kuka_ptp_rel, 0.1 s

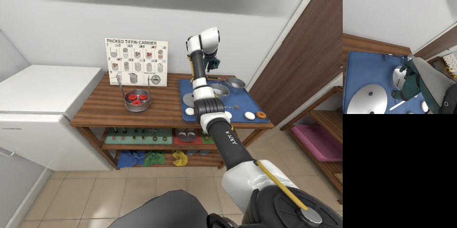R joints 75 22 56 -18 -96 38, 631 -520 181, 0 -2 -100, 45 -89 2, 40, tips 14 9 124, 15 84 125, 6 44 74, -10 40 66, -21 39 60. Torso joints 233. Base. Head -25 40. Camera 137 -41 507, 60 -32 -74, -42 -91 6

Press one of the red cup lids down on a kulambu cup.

PTP_REL {A1 0.39, A2 -2.10, A3 1.69, A4 -0.99, A5 -1.15, A6 -2.18}
GRIP(39.7)
